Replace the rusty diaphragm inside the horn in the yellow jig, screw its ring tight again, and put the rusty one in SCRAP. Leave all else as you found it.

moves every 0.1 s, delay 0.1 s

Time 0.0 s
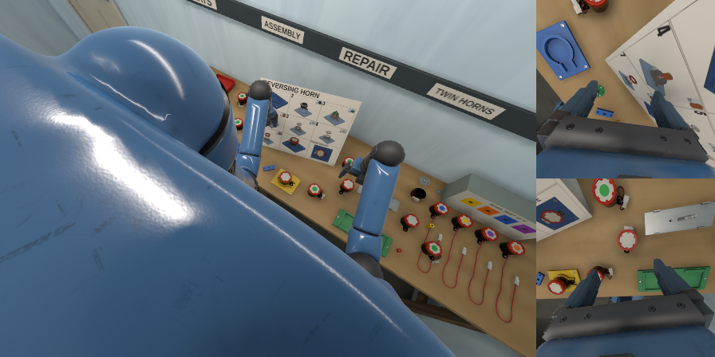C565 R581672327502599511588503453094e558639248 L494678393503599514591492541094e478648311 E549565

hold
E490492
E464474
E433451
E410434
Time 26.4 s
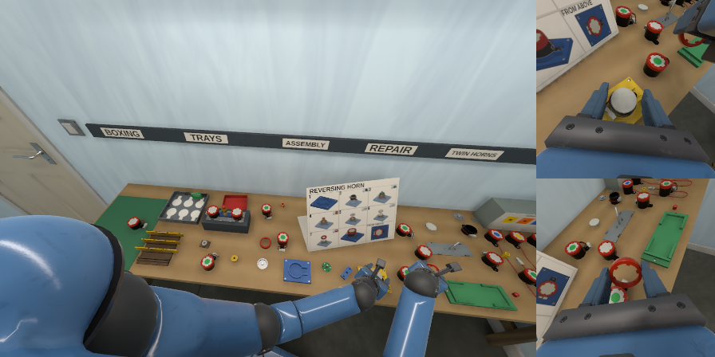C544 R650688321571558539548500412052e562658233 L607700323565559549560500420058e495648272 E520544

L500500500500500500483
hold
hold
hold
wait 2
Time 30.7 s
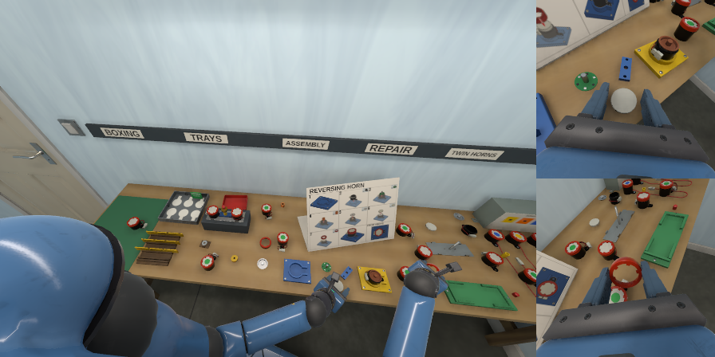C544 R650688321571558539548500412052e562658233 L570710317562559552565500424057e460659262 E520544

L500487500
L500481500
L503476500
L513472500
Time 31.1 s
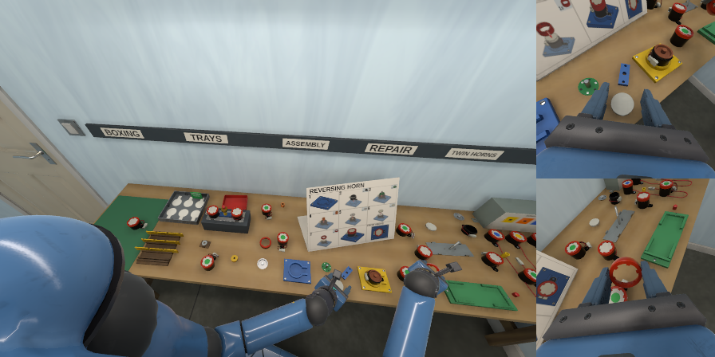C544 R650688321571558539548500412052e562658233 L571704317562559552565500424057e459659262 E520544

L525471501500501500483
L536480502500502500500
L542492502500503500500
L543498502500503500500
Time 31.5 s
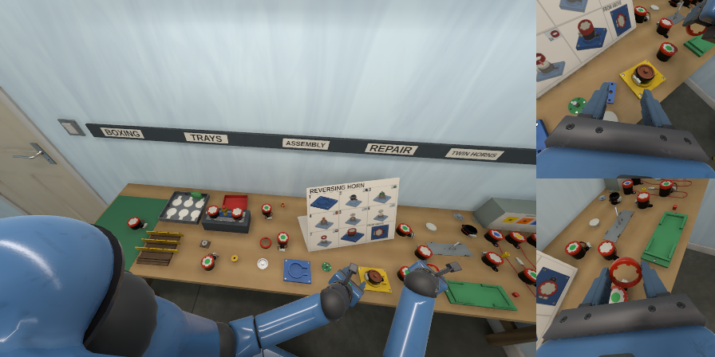C544 R650687321571558539548500412052e562658233 L583694318563559551563500423057e468658264 E520544

L540500502500502500500
L532500501500502500500
L522500500
L511499500
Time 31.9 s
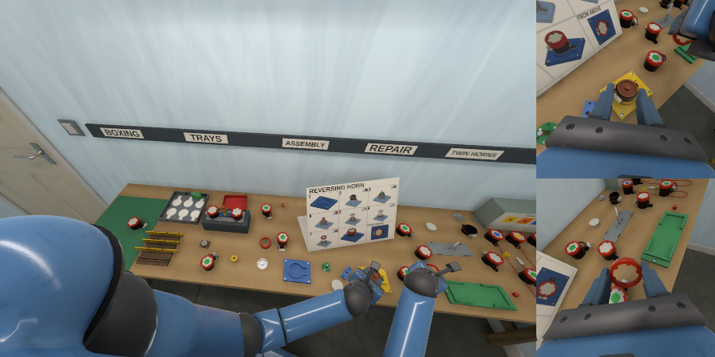C544 R650688321571558539548500412052e561658233 L599694319564559549561500421040e483653268 E520544

hold
hold
hold
hold
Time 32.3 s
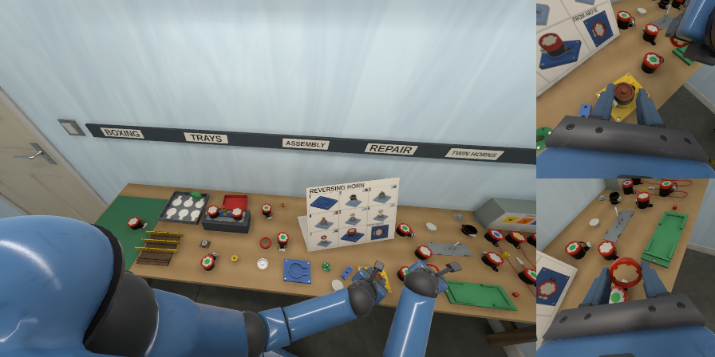C544 R650688321571558539548500412052e562658233 L601694319564559549561500420040e486652269 E520544

hold
L499500500
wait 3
L507503505500500500481
L513506510
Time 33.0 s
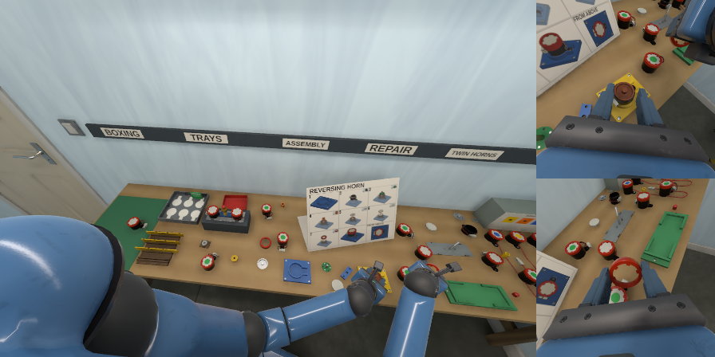C544 R650688321571558539548500412052e562658233 L601694319564559549561500420040e486652269 E520544

L514508511
L512510508
L507510504
L502510501
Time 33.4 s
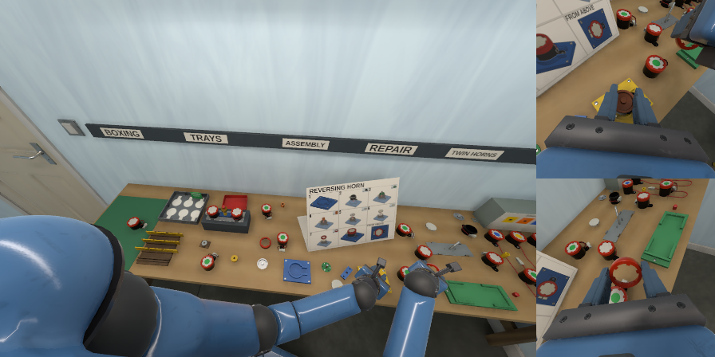C544 R650688321571558539548500412052e561658233 L607698323564559549561500420022e493649272 E520544

hold
L500501500
L500500500
L500500500500501500487
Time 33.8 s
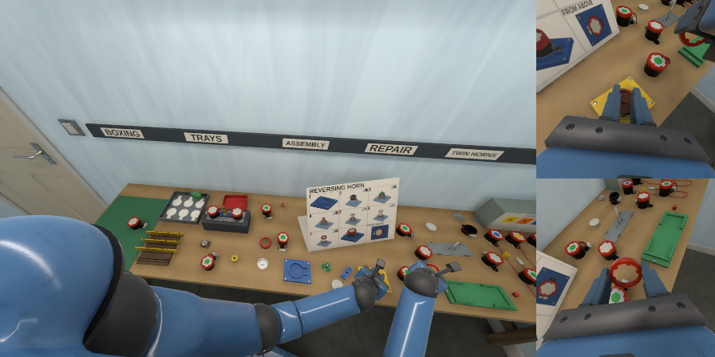C544 R650688321571558539548500412052e562658233 L607701323564559549561500420021e495648272 E520544

hold
hold
hold
hold
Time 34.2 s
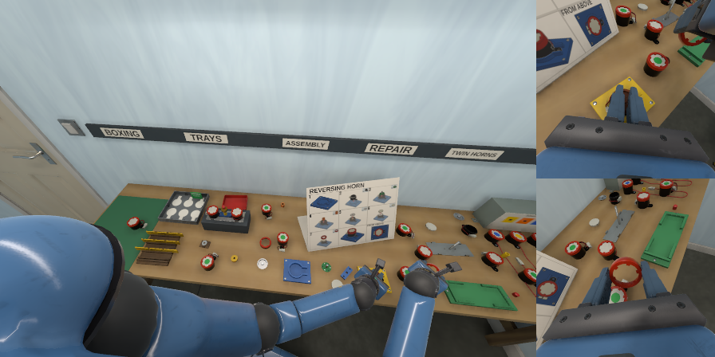C544 R650688321571558539548500412052e562658233 L607701323565559548560500420011e494648272 E520544

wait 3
L500493500
L500485500
L498477500
L493471501500499500500
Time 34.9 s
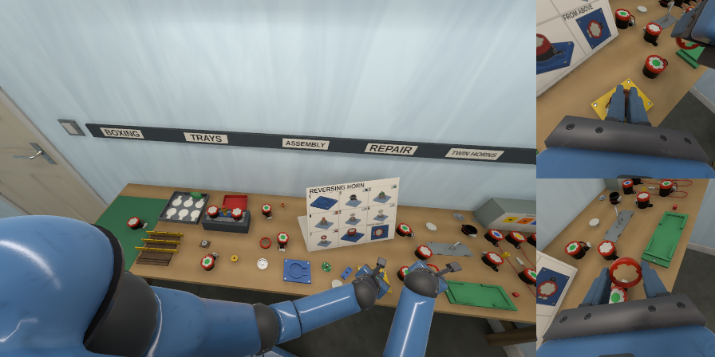C544 R650688321571558539548500412052e561658233 L607698323565559548560500420011e494648272 E520544

L481471503499497500500
L469475504498495501500
L457485506496493502500
L449494508496491502500
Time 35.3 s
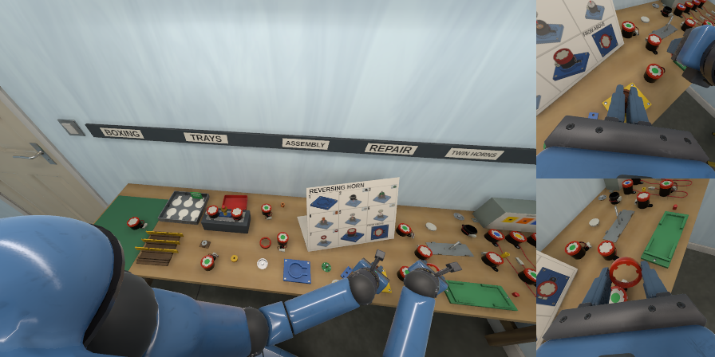C544 R650688321571558539548500412052e561658233 L599686324562560550563499422011e486652270 E520544

L446500508496491502500
L446501508496491502500
L447501508495491502500
L447501510495491502500
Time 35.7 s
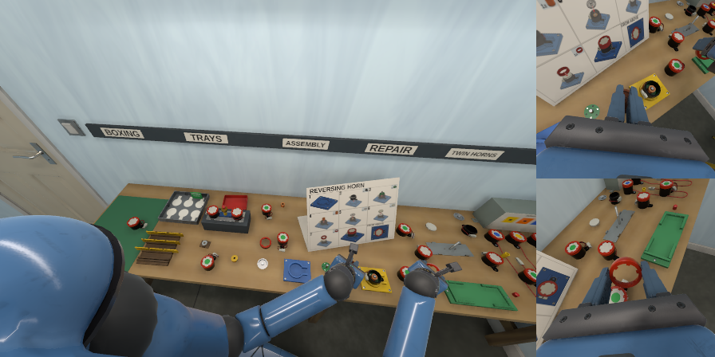C544 R650688321571558539548500412052e562658233 L576684327554565553573496431011e471657267 E520544

L447501513496490502500
L448501517496490502500
L450502522496491502500
L452502526496491502500
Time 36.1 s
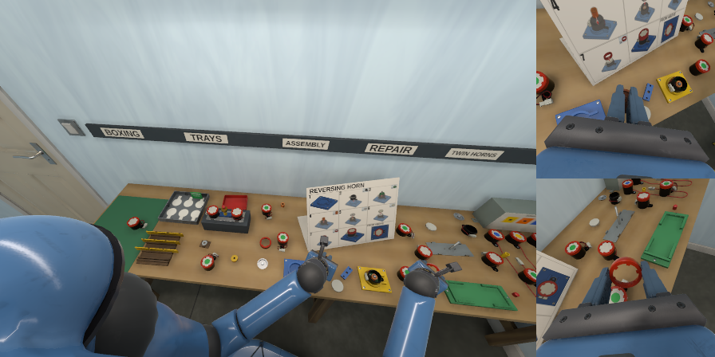C544 R650688321571558539548500412052e562658233 L553684333545570555581493442011e458659262 E520544

L455501530495490502500
L458500533495490503500
L462501537495490503500
L465501540496491502500
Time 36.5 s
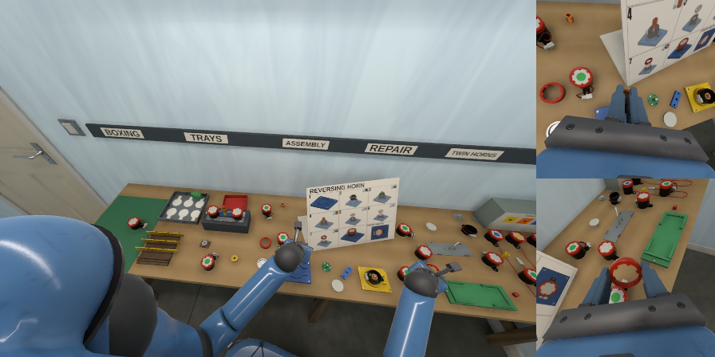C544 R650688321571558539548500412052e562658233 L532685346535576555589492455011e455659261 E520544

L467500542496491502500
L468500543496491502500
L470500543496491502500
L470500543496491502500
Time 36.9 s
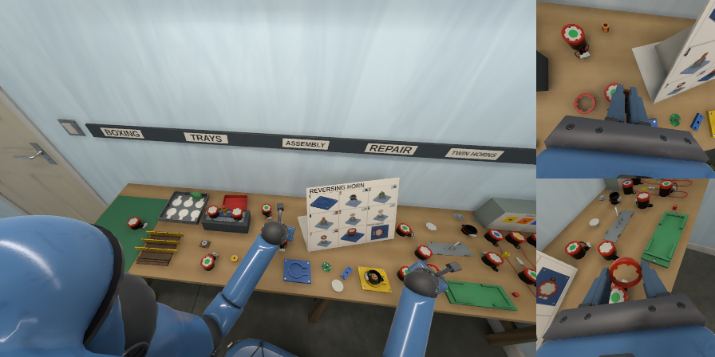C544 R650688321571558539548500412052e562658233 L517685364525580554594492468011e459658268 E520544

L468500542496491502500
L467500541495491503500
L466500540495490503500
L464500538495489502500
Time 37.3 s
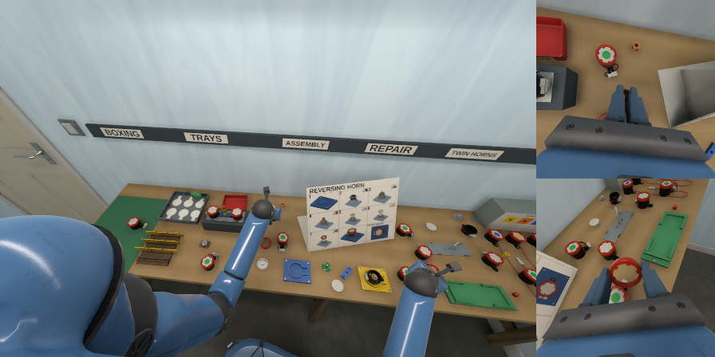C544 R650688321571558539548500412052e562658233 L503685383516585550598493482011e463655282 E520544

L463500536496490502500
L462499536496492502500
L460500534496492502500
L459500532496492502500
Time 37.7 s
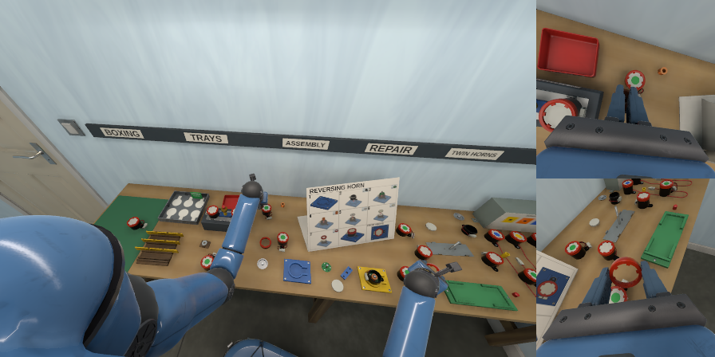C544 R650688321571558539548500412052e562658233 L486686400506589546600495497011e463650297 E520544

L458501530496491502500
L457503528495490503500
L460510525496492502500
L466516521498495501500
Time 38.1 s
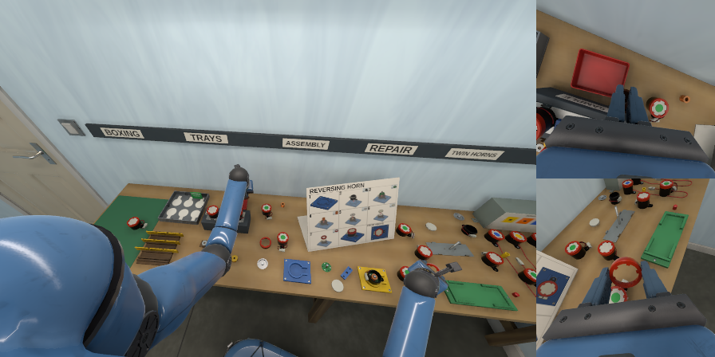C544 R650688321571558539548500412052e562658233 L467687414497592539599498511011e459642312 E520544

L475519514
L485517509
L494510504
hold
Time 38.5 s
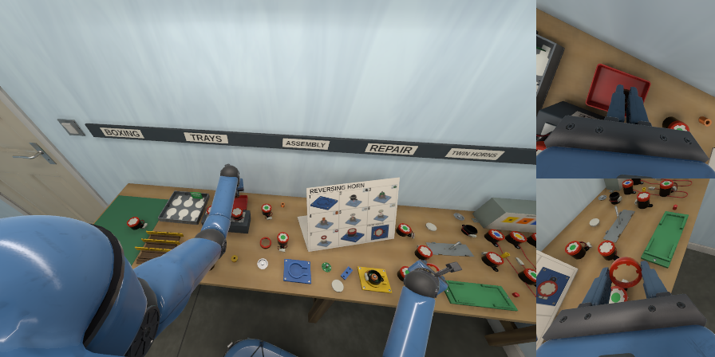C544 R650688321571558539548500412052e562658233 L456694421495593537599499515011e456636319 E520544

hold
hold
L500500500
L501505500
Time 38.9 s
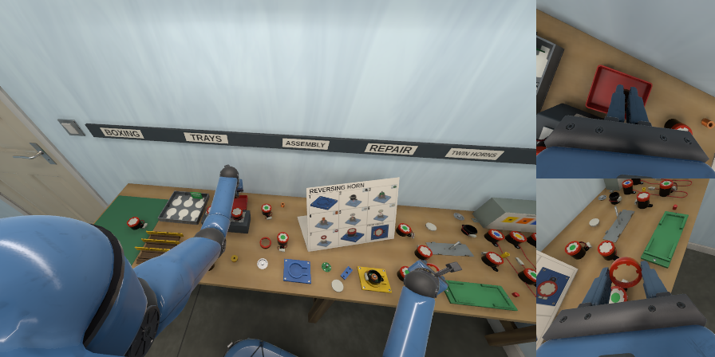C544 R650688321571558539548500412052e561658233 L455695421495593537599500515011e455636320 E520544

L502514501
L503521501
L502524501
L501522500
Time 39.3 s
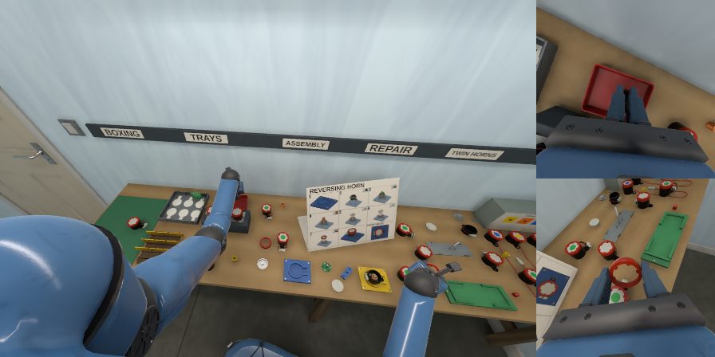C544 R650688321571558539548500412052e562658233 L456701422495593537599500515011e456635321 E520544

L501515500
L500509500
L500507499
L500506499
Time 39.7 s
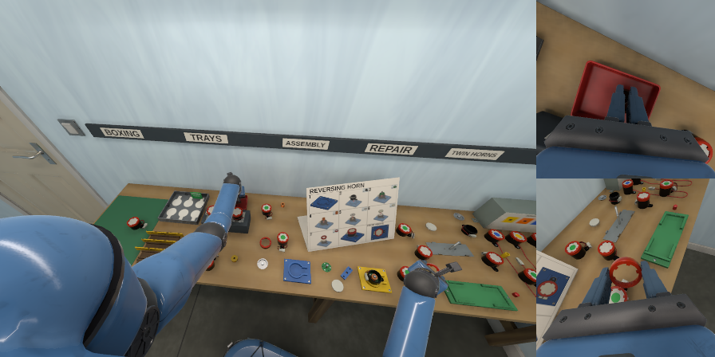C544 R650688321571558539548500412052e562658233 L457708422495593537599500515011e456633323 E520544

hold
hold
hold
hold
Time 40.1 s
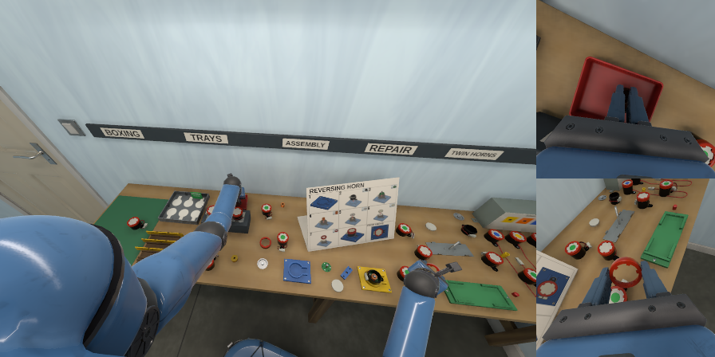C544 R650688321571558539548500412052e562658233 L457710422495593537599500515011e456633323 E520544

hold
L500500500500500500511
hold
hold
hold
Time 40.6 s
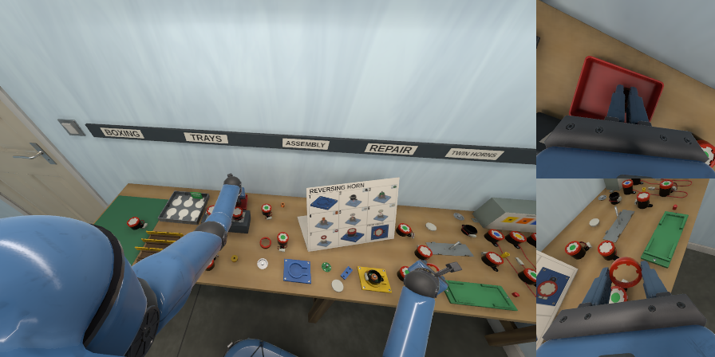C544 R650688321571558539548500412052e562658233 L457710422495593537599500515011e456633323 E520544

hold
hold
hold
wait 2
L500493500
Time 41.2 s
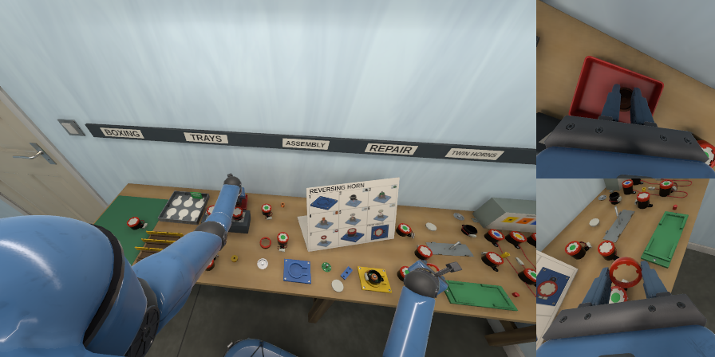C544 R650688321571558539548500412052e562658233 L457710422495593537599500515022e456633323 E520544

L500486500
L500479499
L500472499
L503464498
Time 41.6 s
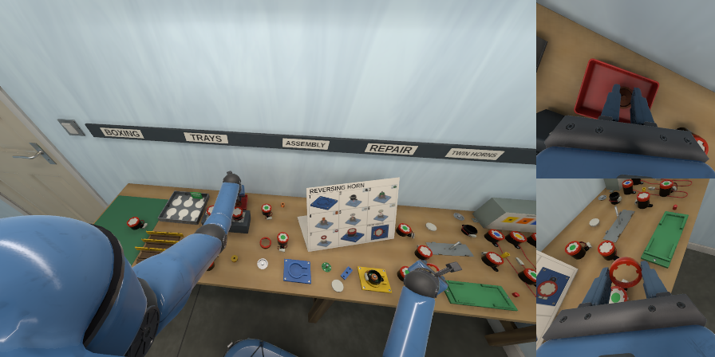C544 R650688321571558539548500412052e562658233 L457704422495593537599500515022e456635321 E520544

L508461495
L519467488503502500500
L531476481506504500518
L538488475506504500500
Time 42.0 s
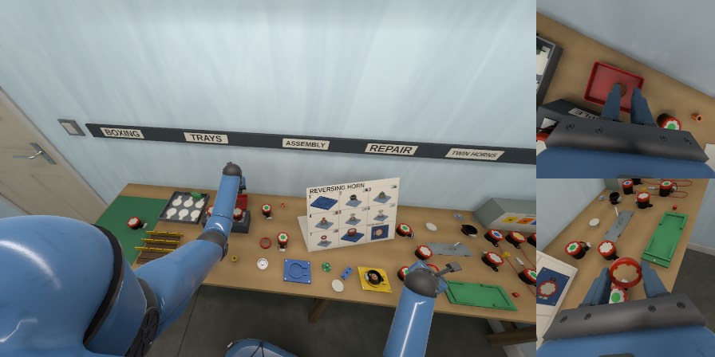C544 R650688321571558539548500412052e562658233 L461689419495592539599499514022e458639316 E520544

R500499499 L540496471506505500500
L537500468507505500500
L533500465507505500500
L529500461507505499500
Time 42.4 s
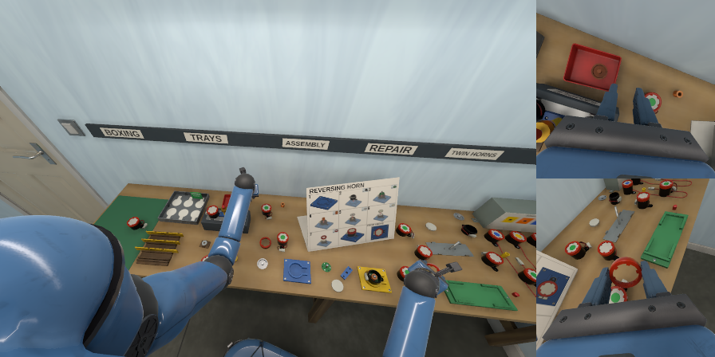C544 R650687321571558539548500412052e561658233 L478685406498587549600498507037e462648301 E520544

L525500458508506499500
L519500455508506500500
L514499454509506500500
L509499453509507499500
